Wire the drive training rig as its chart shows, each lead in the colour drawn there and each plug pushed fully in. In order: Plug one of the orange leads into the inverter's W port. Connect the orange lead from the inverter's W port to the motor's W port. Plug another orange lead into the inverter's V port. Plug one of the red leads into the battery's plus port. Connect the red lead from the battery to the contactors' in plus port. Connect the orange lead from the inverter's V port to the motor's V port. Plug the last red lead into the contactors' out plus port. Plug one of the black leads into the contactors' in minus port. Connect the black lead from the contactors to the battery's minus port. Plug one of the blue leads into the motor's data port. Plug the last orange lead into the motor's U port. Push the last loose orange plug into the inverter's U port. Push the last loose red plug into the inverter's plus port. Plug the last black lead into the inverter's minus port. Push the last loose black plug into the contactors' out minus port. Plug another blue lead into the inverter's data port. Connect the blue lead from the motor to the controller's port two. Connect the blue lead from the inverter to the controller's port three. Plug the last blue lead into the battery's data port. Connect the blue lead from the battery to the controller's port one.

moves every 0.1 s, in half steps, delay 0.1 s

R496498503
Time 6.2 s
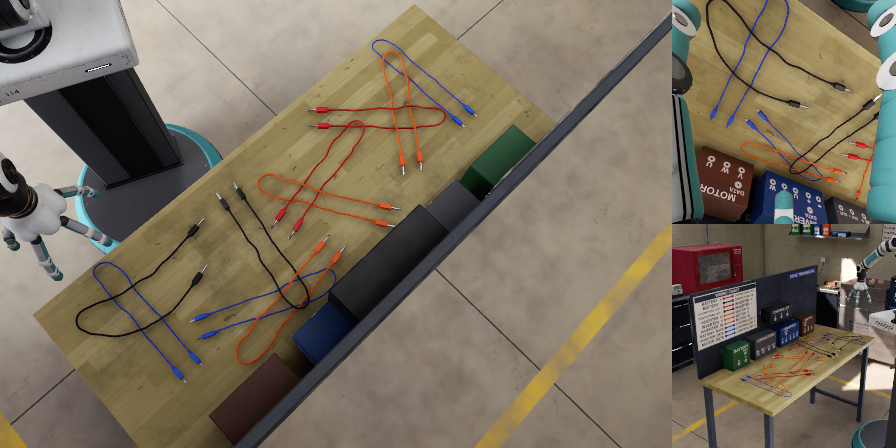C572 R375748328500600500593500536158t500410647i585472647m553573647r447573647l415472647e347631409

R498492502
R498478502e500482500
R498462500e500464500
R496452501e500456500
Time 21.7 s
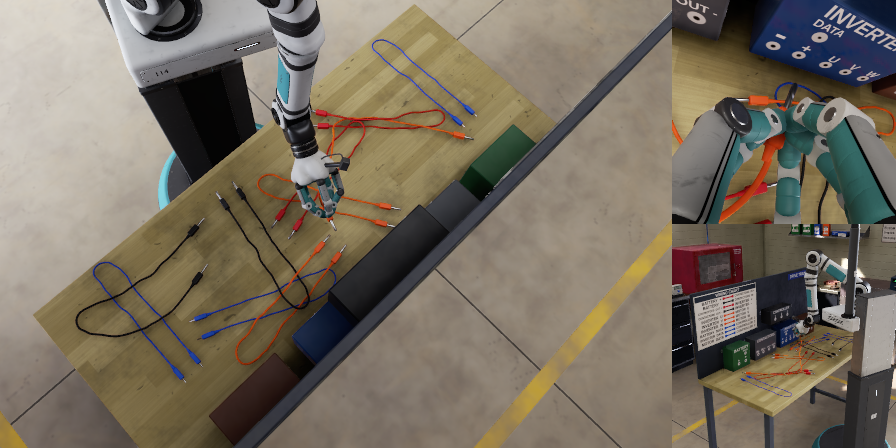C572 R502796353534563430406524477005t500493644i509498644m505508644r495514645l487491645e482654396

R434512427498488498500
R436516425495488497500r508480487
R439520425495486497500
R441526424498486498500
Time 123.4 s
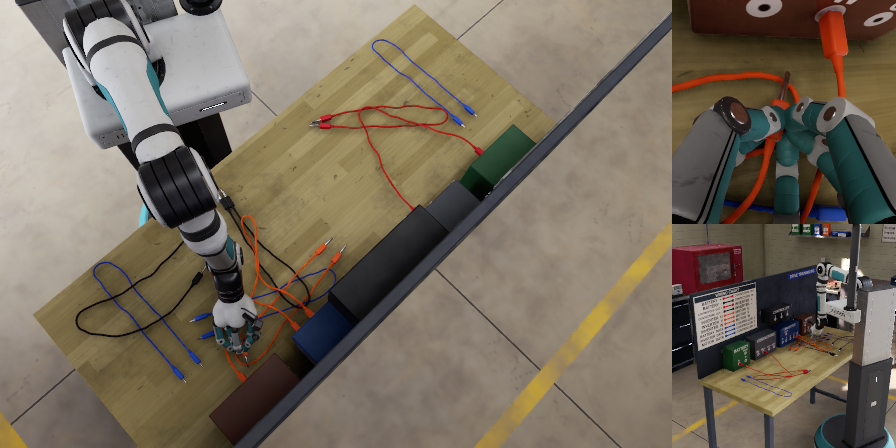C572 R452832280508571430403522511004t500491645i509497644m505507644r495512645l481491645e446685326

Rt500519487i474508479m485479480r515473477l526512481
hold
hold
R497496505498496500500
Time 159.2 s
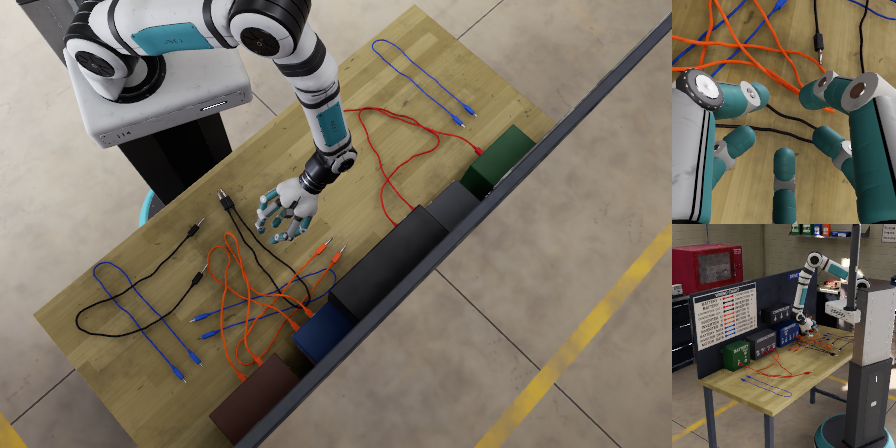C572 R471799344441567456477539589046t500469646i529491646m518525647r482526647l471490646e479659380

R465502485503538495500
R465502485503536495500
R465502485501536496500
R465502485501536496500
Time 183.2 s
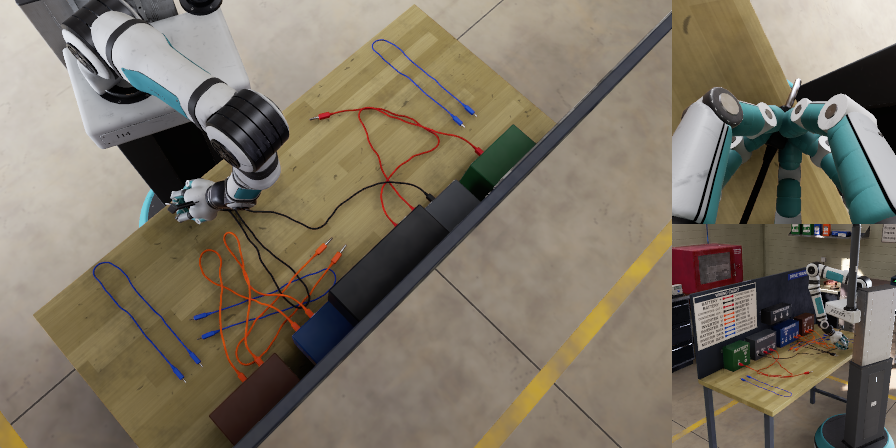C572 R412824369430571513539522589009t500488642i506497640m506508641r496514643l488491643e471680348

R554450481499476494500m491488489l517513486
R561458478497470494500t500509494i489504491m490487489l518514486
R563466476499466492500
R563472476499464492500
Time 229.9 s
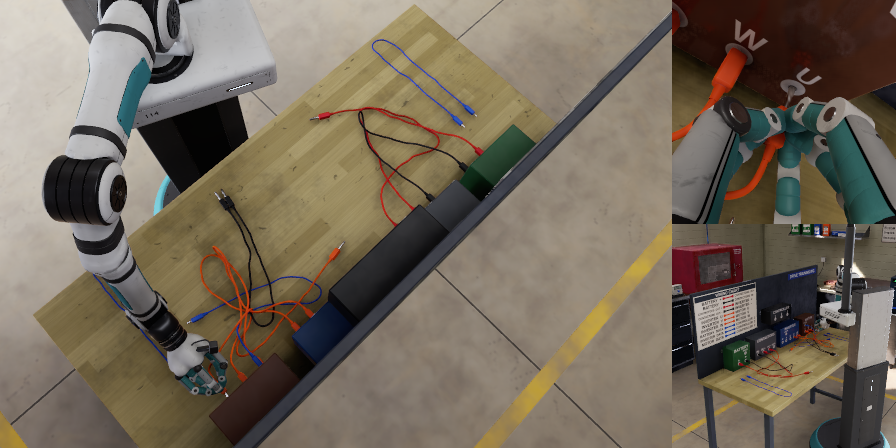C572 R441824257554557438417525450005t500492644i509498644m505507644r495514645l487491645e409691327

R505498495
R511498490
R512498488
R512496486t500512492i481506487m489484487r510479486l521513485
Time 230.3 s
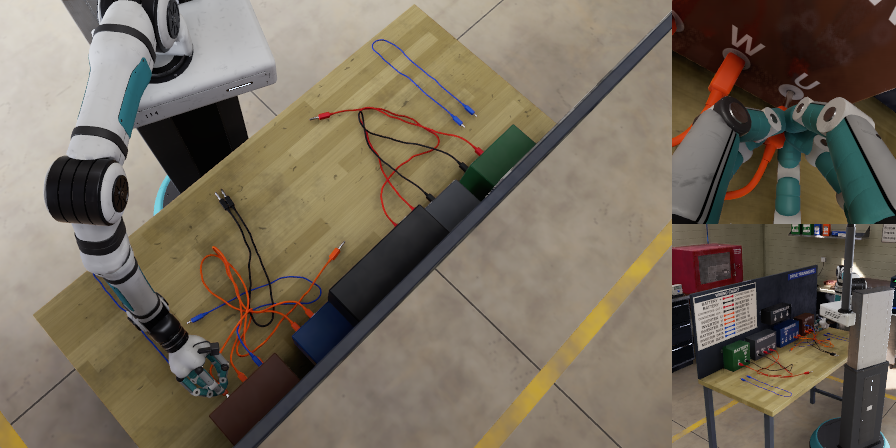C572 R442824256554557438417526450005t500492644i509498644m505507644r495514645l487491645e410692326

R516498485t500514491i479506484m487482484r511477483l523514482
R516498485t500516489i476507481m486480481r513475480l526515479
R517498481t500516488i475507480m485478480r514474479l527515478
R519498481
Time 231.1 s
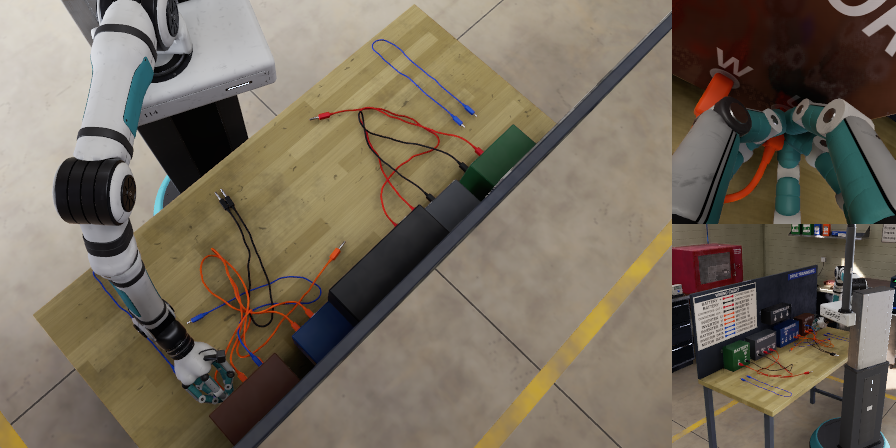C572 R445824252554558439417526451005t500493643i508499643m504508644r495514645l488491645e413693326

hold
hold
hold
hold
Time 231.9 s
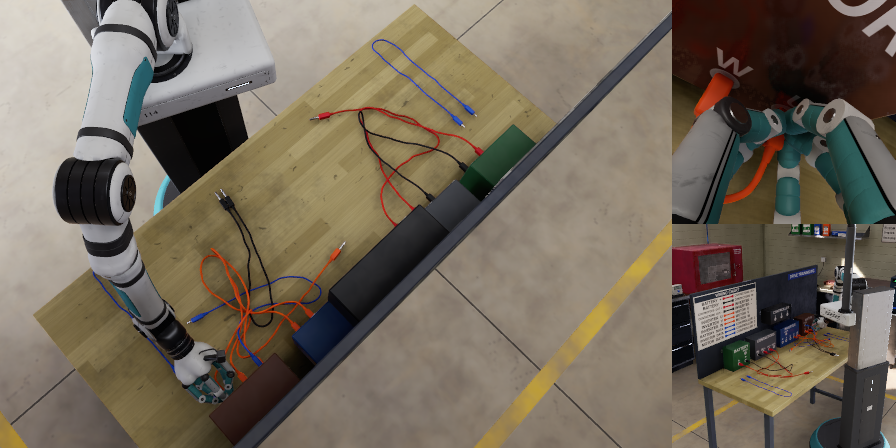C572 R445824252554558439417526451005t500493643i508499643m504508644r495514645l488491645e413693326

hold
hold
Rt500515490i477506482m487479481r514475480l526513480
R507496495t500507495i488503492m493489492r507487492l513507492
R504496497t500499500i499500500m500499500r500499500l500500501
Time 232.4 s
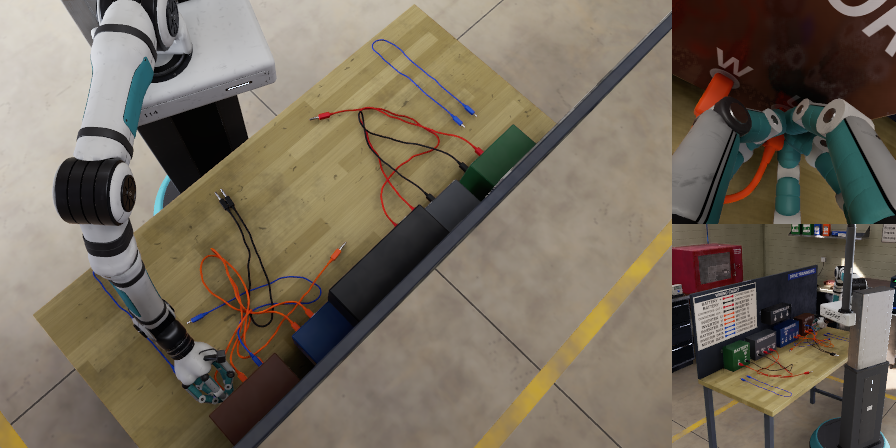C572 R445824252554558439417526451005t500493643i508499643m504508644r495514645l488491645e413693326

R502496500i501500500m500501500r499500500l499500500
R499496504m501501500
R493496509t500500499r500500499l500501499
R488494514t500499499i500500499m501501499l499500499
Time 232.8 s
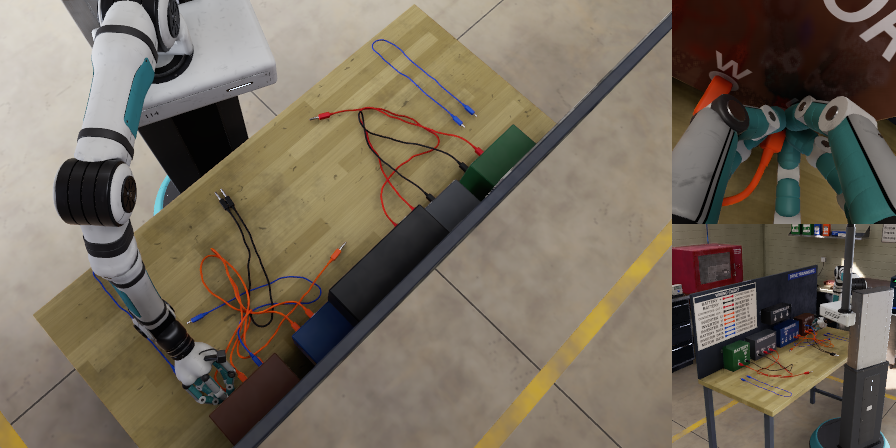C572 R445824252554557438417525450009t500490644i511498645m505509644r493517646l486490646e413692326

R485488519t500494500i504498500m504504500r497502499l496500500
R481482521t500489502i510496501m507508501r494505500l491500500
R477470524t500485503i513495502m510511503r491507501l488500501
R474462528t500486502i514495502m510511502r491508501l487500501
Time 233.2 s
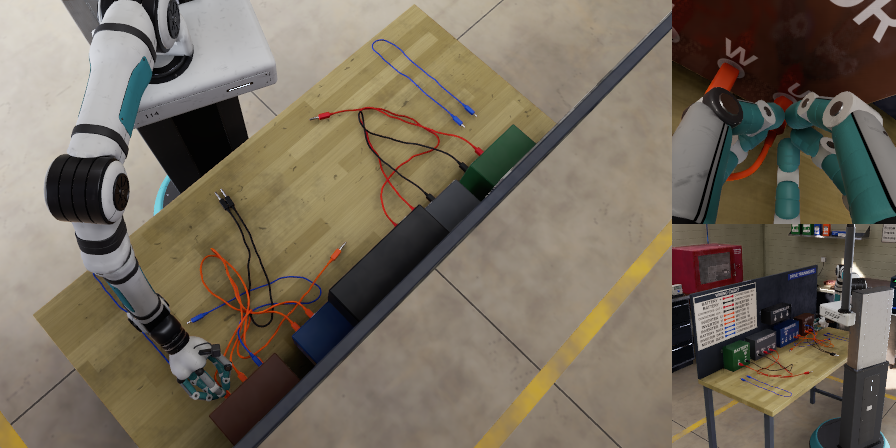C572 R442822255554557438417525450019t500484644i515496644m508513644r490519646l482490646e410689327

R474458528t500490501i510496501m507508501r494505500l492500501
R480462525r497502500
R488476514r499500500
Rl500501500
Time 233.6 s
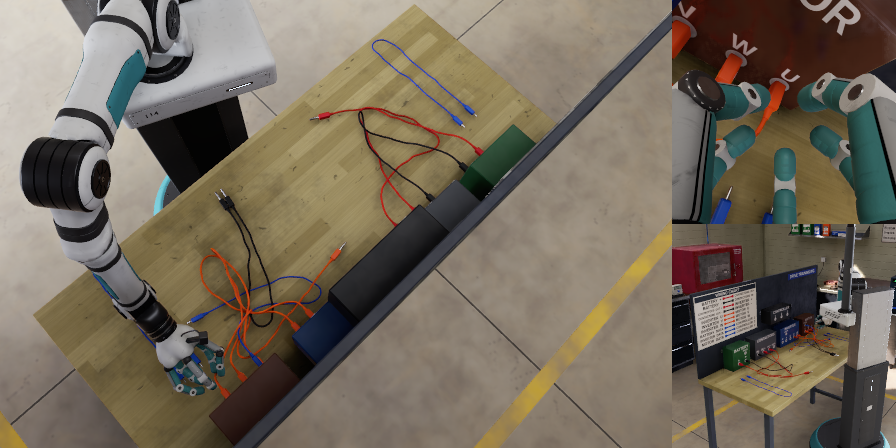C572 R437814261554557438417525450044t500470646i528491646m517524646r482526646l471490647e406680329

R500498502
hold
hold
hold
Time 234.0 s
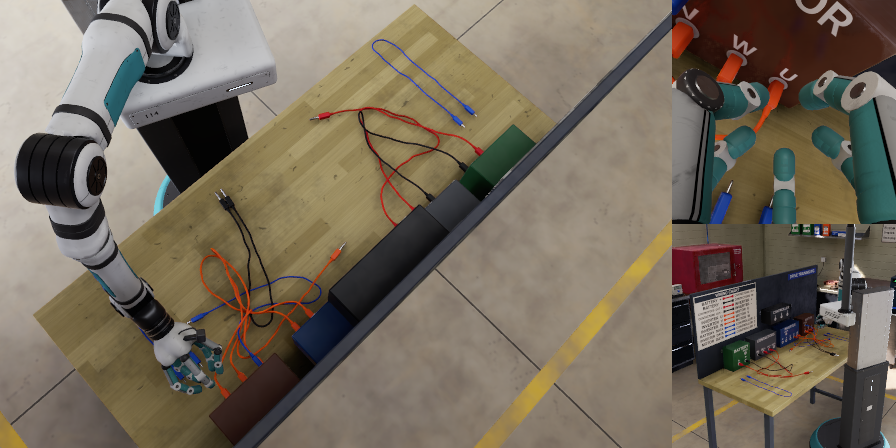C572 R436813262554557438417525450045t500469646i529491646m518525646r482525646l471491647e406679329

R497486509500494500500
R494472515500488500500
R498462525500482502500
R508460535502478502500
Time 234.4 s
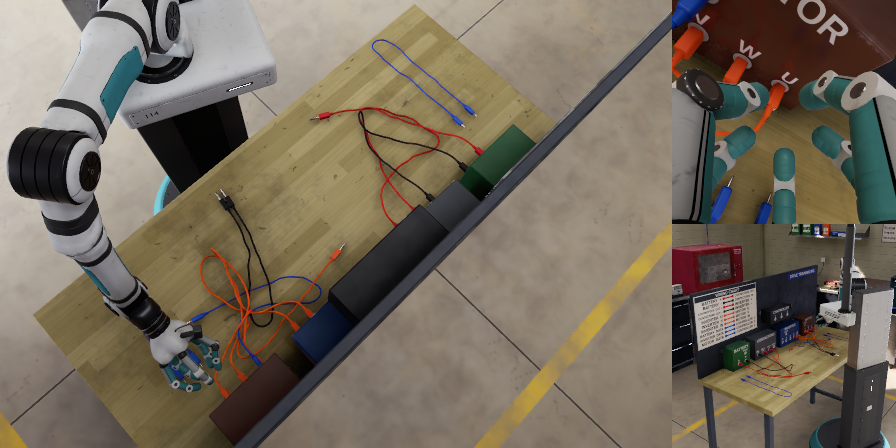C572 R436809264558557442420525445045t500469646i529491646m518525646r482525646l471491647e405677330

R522462547502472502500
R531466554502466502500
R537470557502466502500
R544476560503466504500
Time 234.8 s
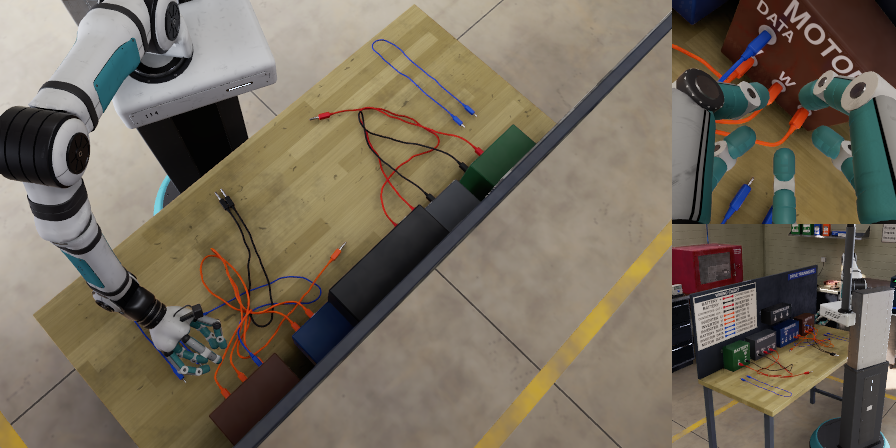C572 R441801274568559457434525429045t500469646i529491646m518525646r482525646l471491647e404668333

R550482561501466504500
R552486559500466502500
R554490558502466502500
R554494560503466504500
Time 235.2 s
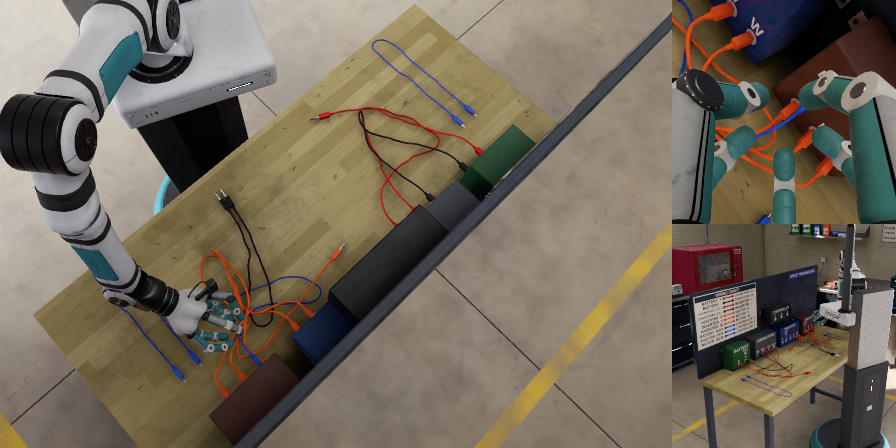C572 R453798288575561476453524415045t500469646i529491646m518525646r482525646l471491647e408663335

R556496560501466504500
R558498558500466502500
R558502558500468502500
R558506558501468504500
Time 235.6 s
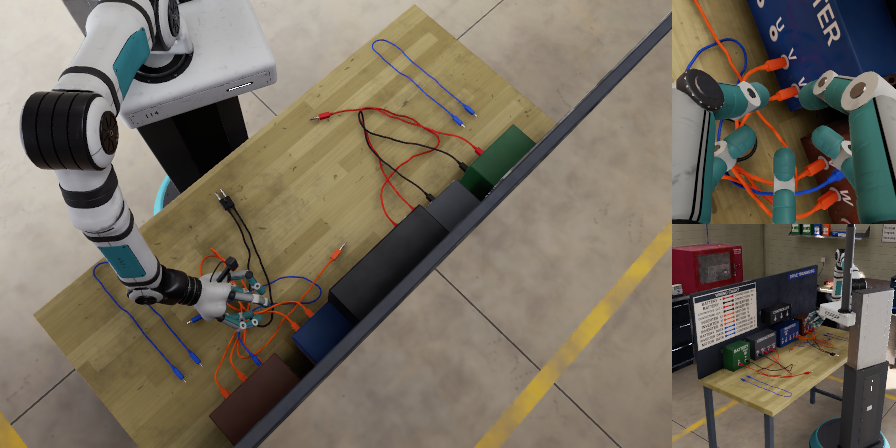C572 R465798301577563496475523406045t500469646i529491646m518525646r482525646l471491647e416661335

R560506557501466504500
R560508557500466502500
R558512558498468502500
R557516556498468502500
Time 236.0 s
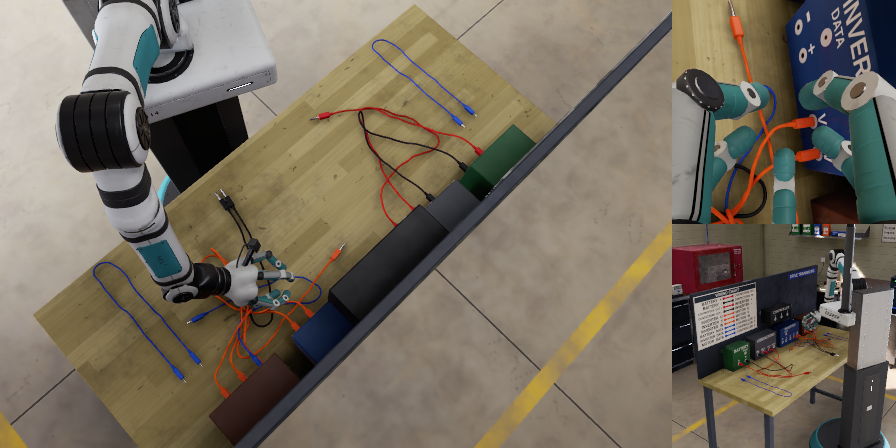C572 R479800315574566515499523403045t500469646i529491646m518525646r482525646l471491647e427661336

R559518553499468504500
R559520551499468504500
R555524552498466502500
R553528550498466502500
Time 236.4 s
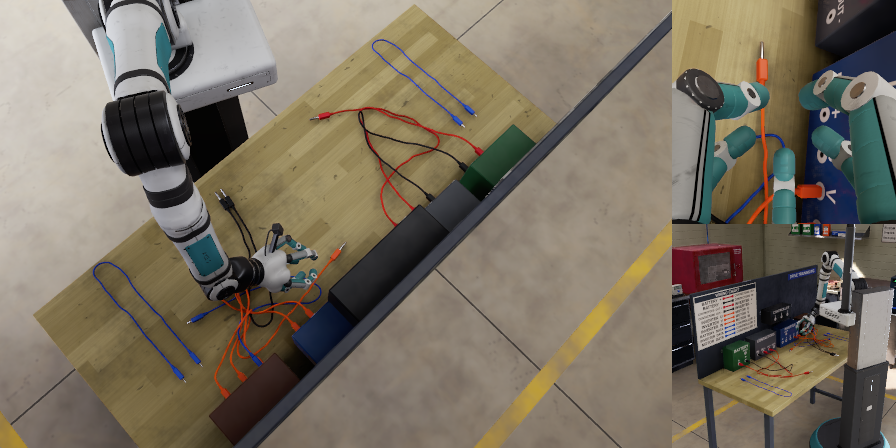C572 R492805327566568532523522405045t500469646i529491646m518525646r482525646l471491647e439664337

R552536546498468502500
R547540541498468502500
R538544535498470502500
R526546524498476502500
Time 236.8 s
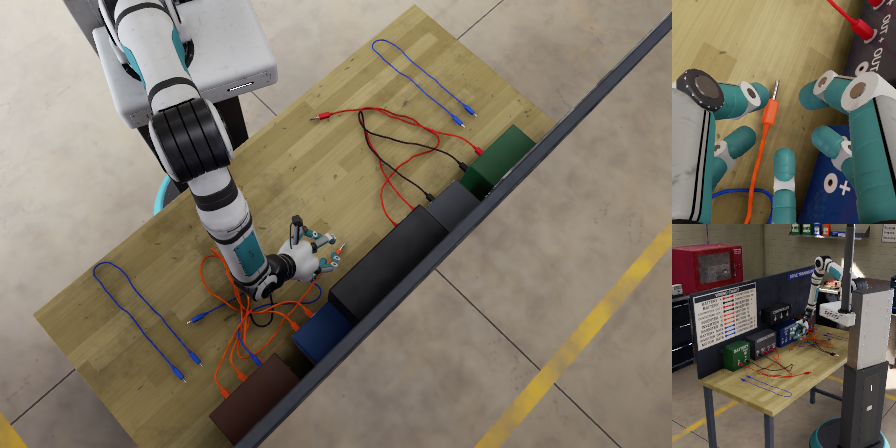C572 R503813337555570546545522414045t500469646i529491646m518525646r482525646l471491647e452672338

R514540514498482500500
R505532507498486500500
R501518504
hold
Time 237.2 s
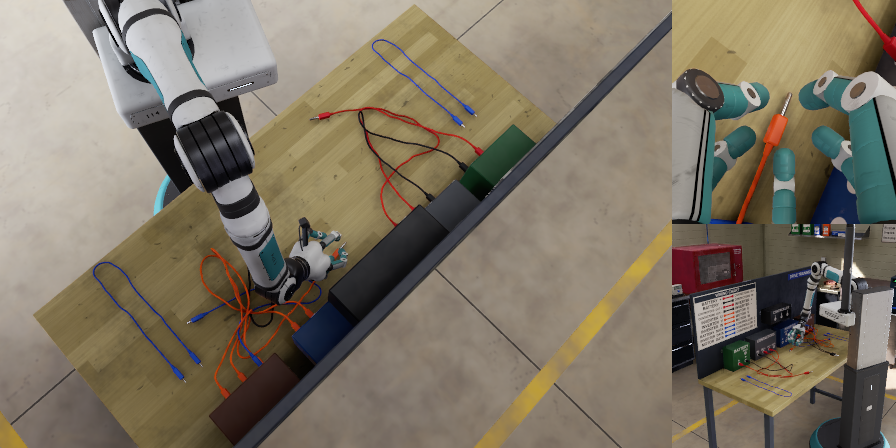C572 R506822340547571552556521420045t500469646i529491646m518525646r482525646l471491647e459681338

hold
hold
hold
R508506499
R518514497502500500500
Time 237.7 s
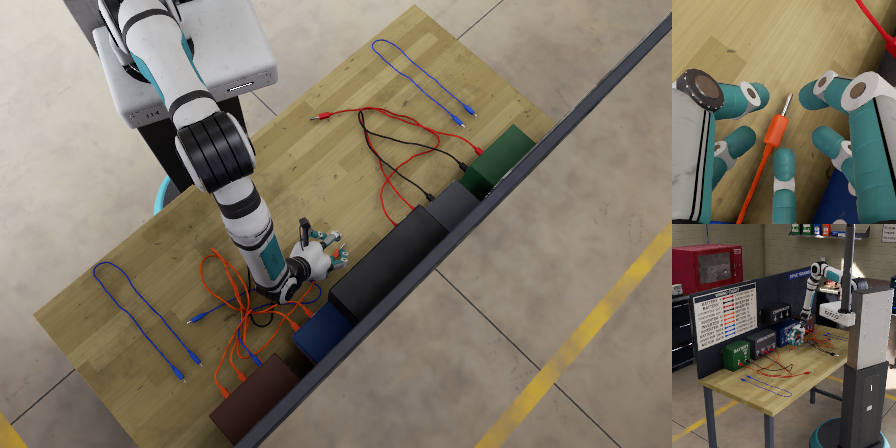C572 R506822340547571552556521420045t500469646i529491646m518525646r482525646l471491647e459682338

R520520497502502500500
R514524498
R506524501
R500520502
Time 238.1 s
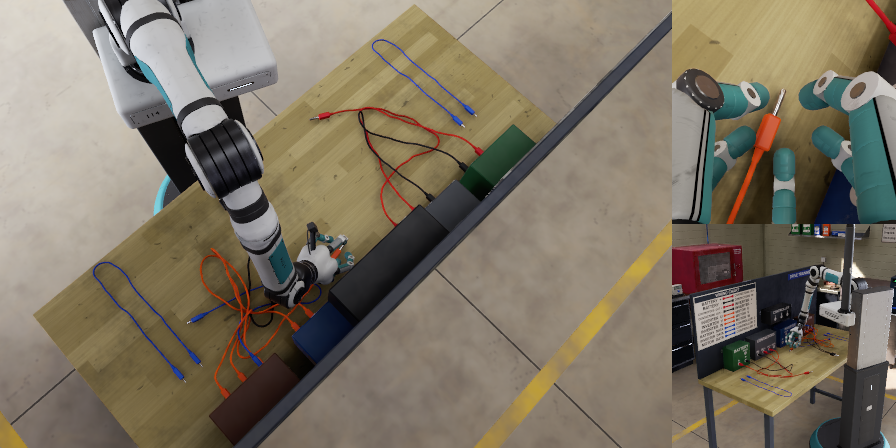C572 R511828339548570553556522420045t500469646i529491646m518525646r482525646l471491647e461688338

R498516500
R498512500
R498506500
hold
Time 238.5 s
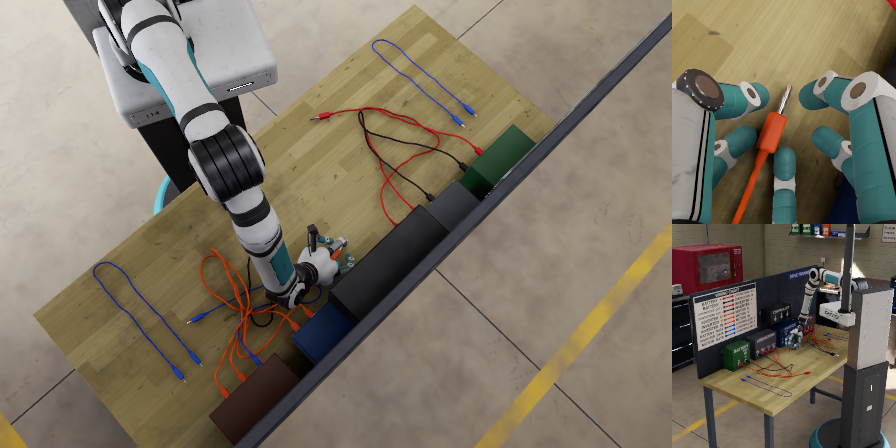C572 R511831339548570552555522420044t500469646i529491646m518525646r483524646l472490646e462692338

Rr498501501
Rt500501500i499500500r499500501l499501501
Rt500505500i496501500m498497500r501497501l503502501
Rt500508501i493502501m495494501r503494501l506503501
Rt500510500i490503500m494491500r504492500l509504500
Rt500511500i489504500m493491500r505491500l510504500
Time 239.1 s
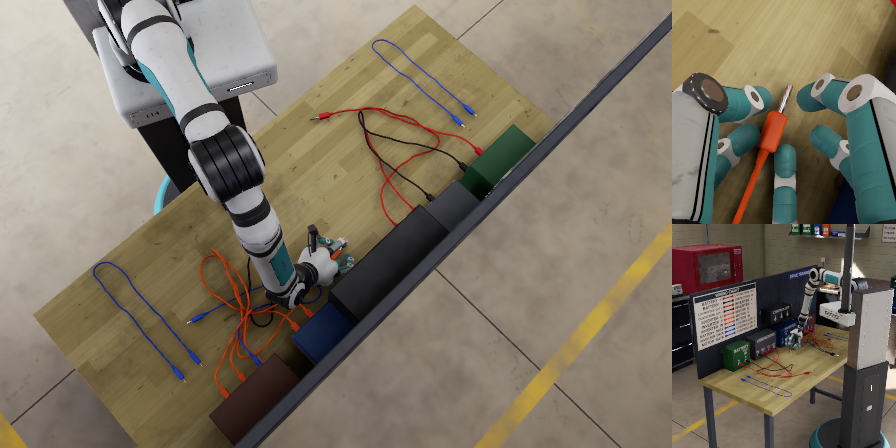C572 R511831339548571552555522420037t500474647i526491647m516522647r485522646l476491647e462692338

Rt500511500i489504500m493490500r503495500l503502500
Rt500501499i497501498m498498498r501497498l504503498
Rt500505495i490503493m494492493r506489492l512506492
Rt500512490i482506485m489485485r512480485l523510484
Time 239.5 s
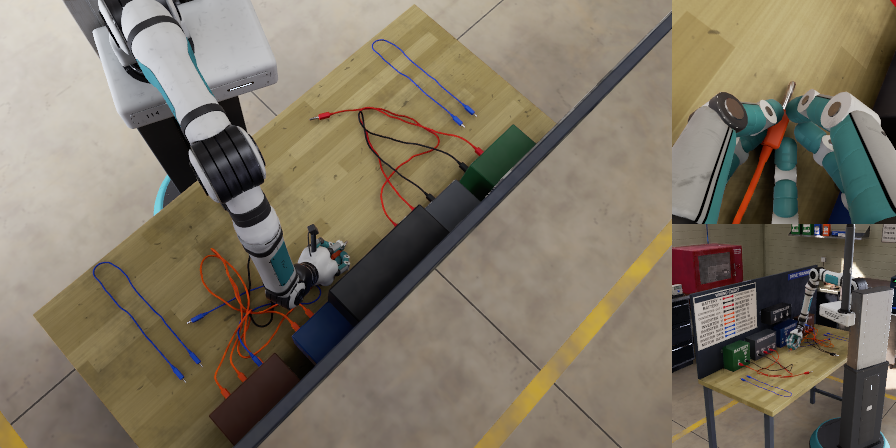C572 R511831339548570552555522420017t500485647i515495647m509513647r489517647l481492648e462692338

Rt500517488i477507482m486480482r515475480l527513479
Ri482506485m489484485
Rt500512492i484505488r510478484l522514482
Rm489485487r510478484
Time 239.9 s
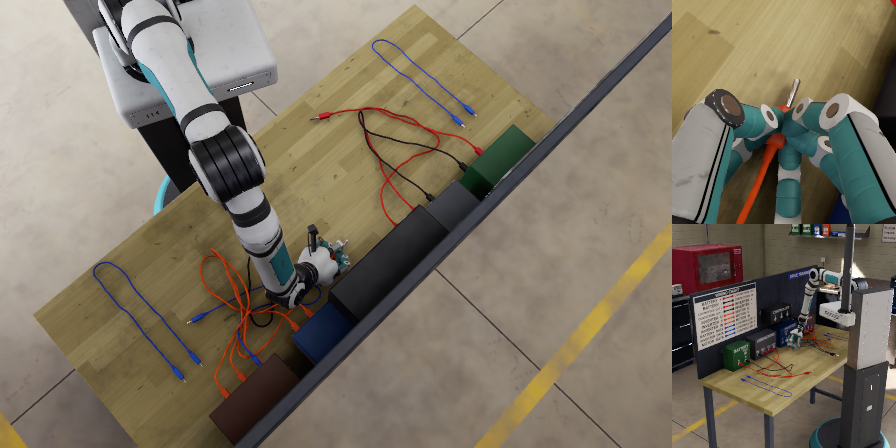C572 R511831339548570552555522420007t500490642i507497640m506508641r496514643l488491644e462692338

hold
hold
R498488500500502500500
R496476501500504500500
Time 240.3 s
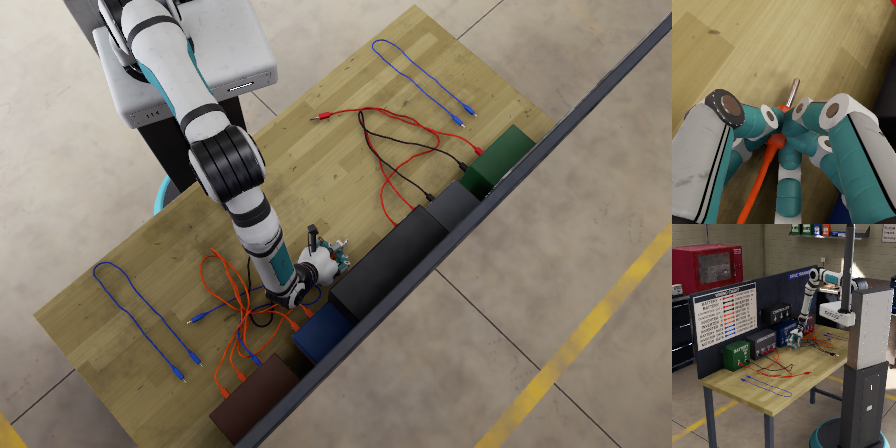C572 R511831339548570552555522420007t500490642i507497640m506508641r496514643l488491644e462692338

R491464497500508500500
R485458492502514502500
R477454483502520502500
R468452477502524502500
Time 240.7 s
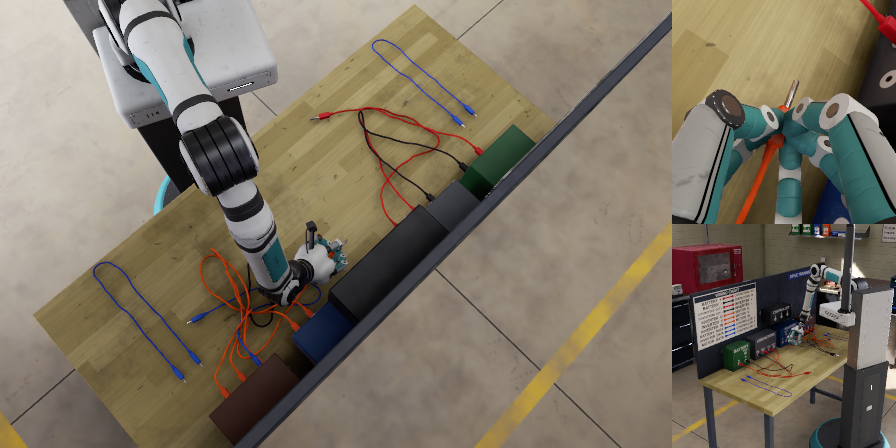C572 R509823338552570549548523415006t500490641i507497640m506507641r497514643l489491643e460685338

R459456472502528502500
R452462467504532499500
R449470461504534499500
R447478460504534501500
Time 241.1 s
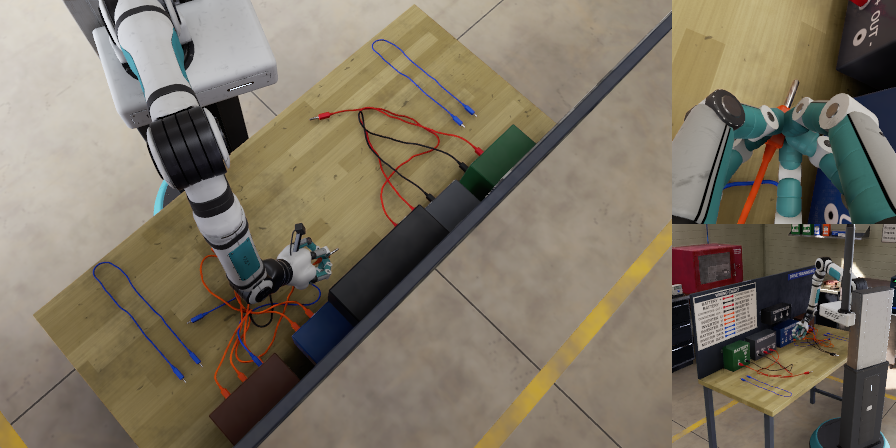C572 R500815330561570537528526407006t500490641i507497640m506507641r497514643l489491643e451675337

R447484462502534502500
R448486464502532502500
R450490463504532501500
R452494465504534499500
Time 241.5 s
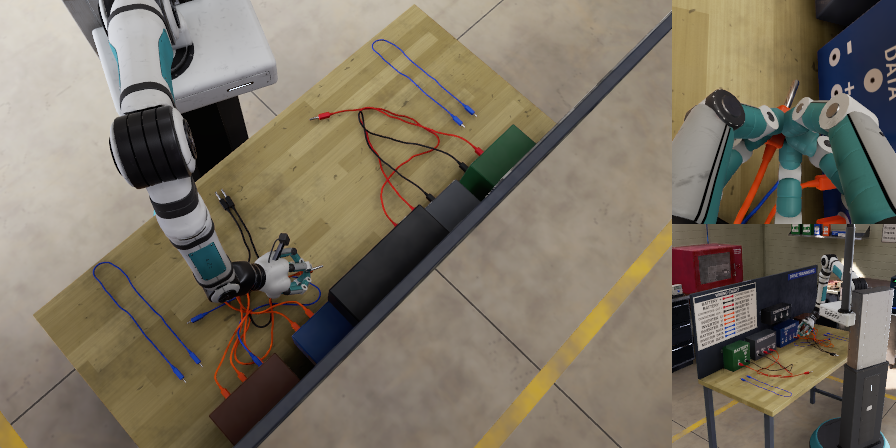C572 R489811321568570523503528404006t500490641i507497640m505507641r497514643l489491643e440670334

R459496470502530500500
R468498477502526500500
R480498487502520500500
R489498496500516500500
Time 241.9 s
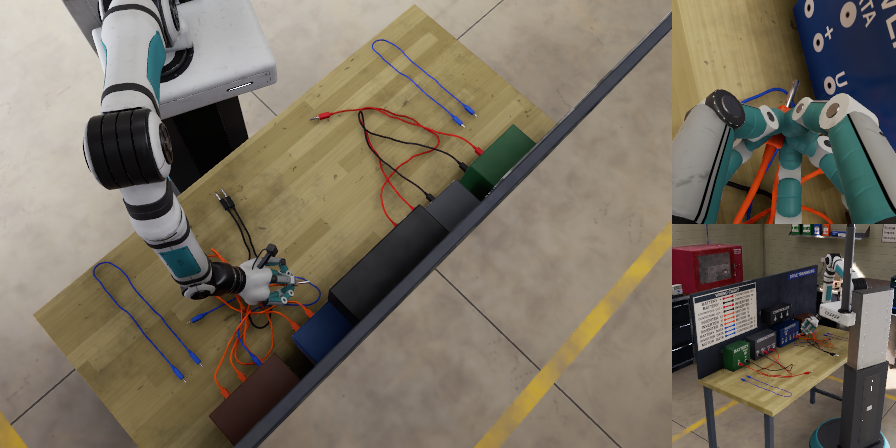C572 R481811314572569509482531407006t500490641i507497640m505507641r497514643l489491643e432669333

R494498499
hold
R498498500500500500500
hold
hold
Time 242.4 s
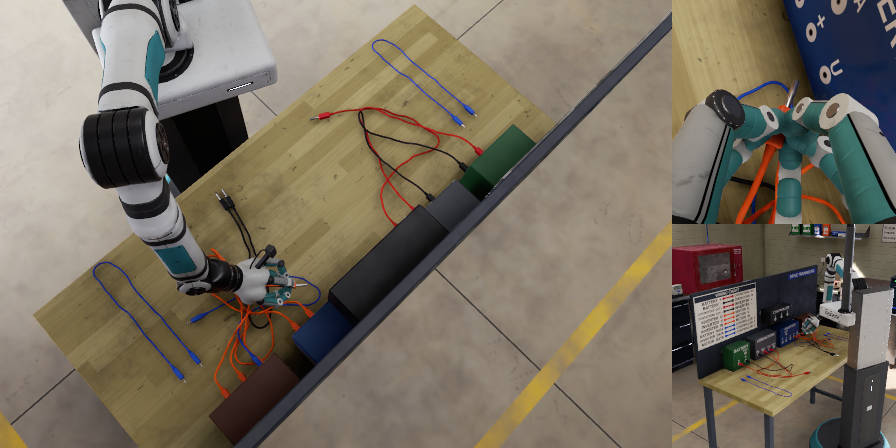C572 R480811313572569505477531408006t500490641i507497640m505507641r497514643l489491643e431668333

B497504500
B493510500
B488518500
B483525500
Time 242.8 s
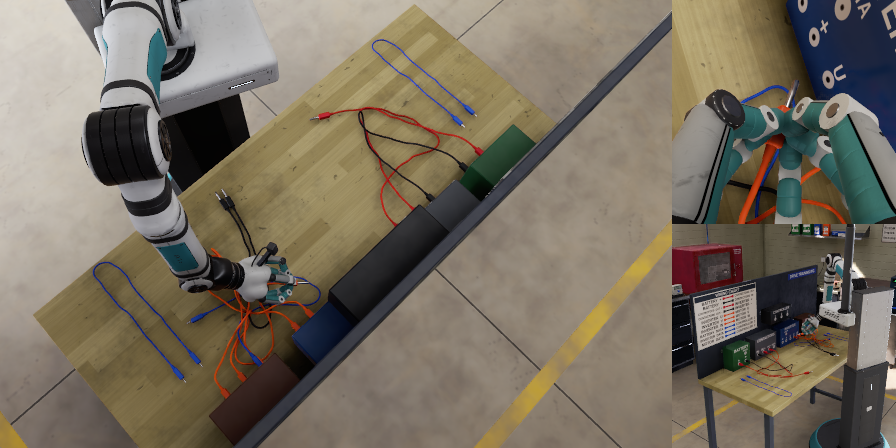C572 R482811316572569505477531408006t500490641i507497640m505507641r497514643l489491643e432668335

B478531500
B474535499
B472539499
B470542500
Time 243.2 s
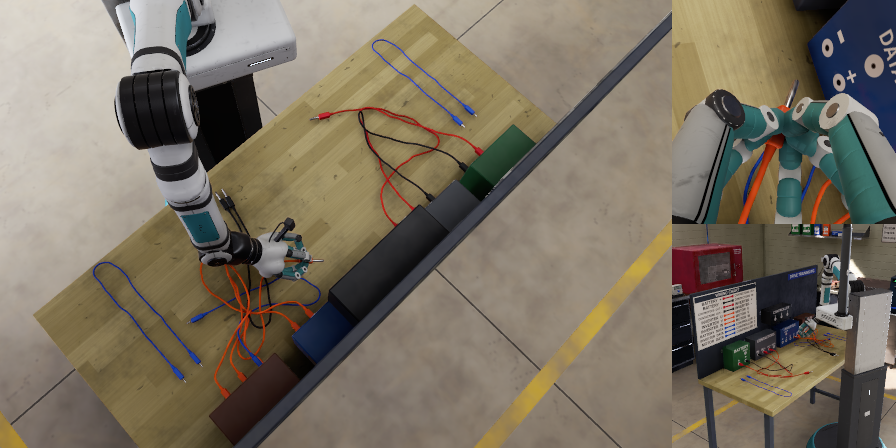C572 R492811331572569505477531408006t500490641i507497640m505507641r497514643l489491643e441668348

B469544500
B469545499
B469544499
B470542500
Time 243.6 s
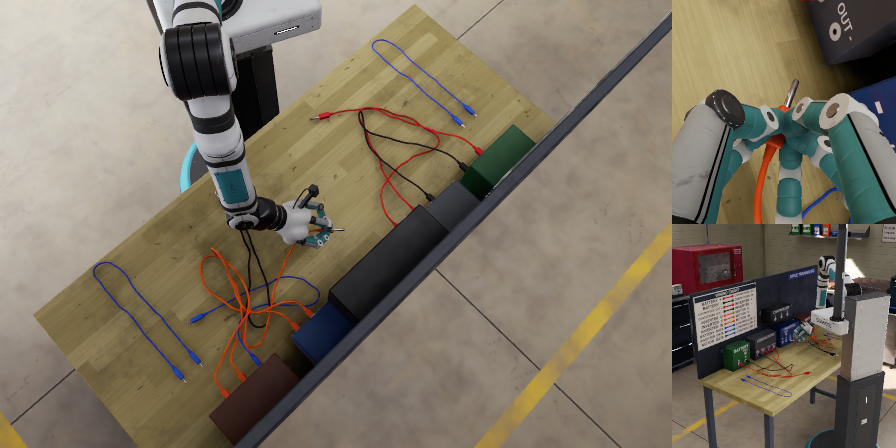C572 R505811351572569505477530408006t500490641i507497640m506507641r497514643l489491643e454668368

B472539500
B476534499
B480529499
B484523500
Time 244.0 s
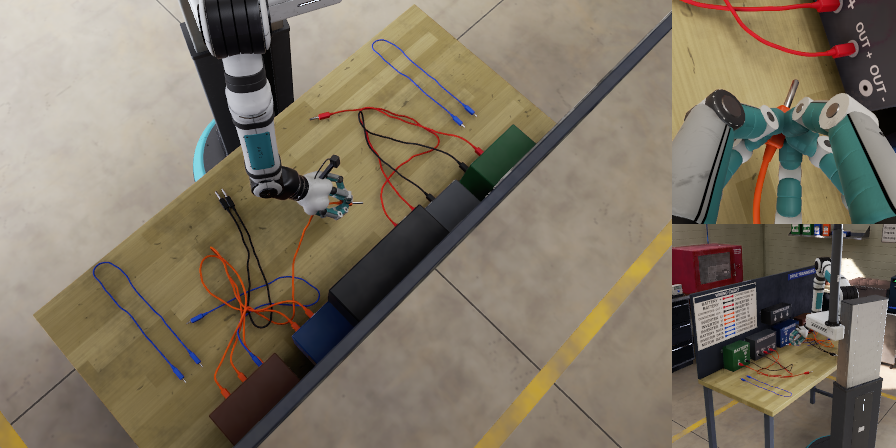C572 R516811368572569505477530408006t500490641i507497640m506507641r497514643l489491643e466668386

B488517500
B493509500
hold
hold
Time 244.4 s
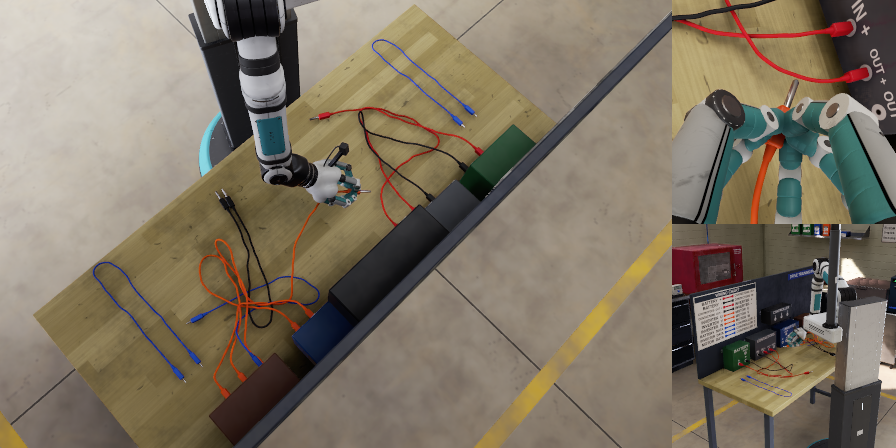C572 R520811374572569505477530408006t500490641i507497640m506507641r497514643l489491643e471668394

hold
hold
hold
hold
